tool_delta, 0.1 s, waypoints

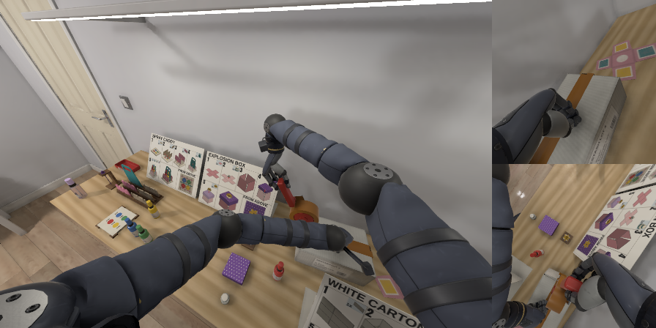R 137 437 413, 60 67 -44, -63 73 24, 19, tips 15 30 124, 19 63 125, 3 65 126, -12 52 121, -27 55 109. L 350 652 286, 4 100 1, -82 4 -57, 0, tips 13 -49 121, 21 -49 124, 4 -49 124, -12 -51 122, -27 -53 109. Base. Camera 1569, 0 63 78, 100 0 0

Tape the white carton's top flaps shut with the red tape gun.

R497497505504500501485t508534485i501477491m502481492r500500500l500500500 L496500511499499499500t506473484i499516492m501507497r500500500l500500500 B500500500
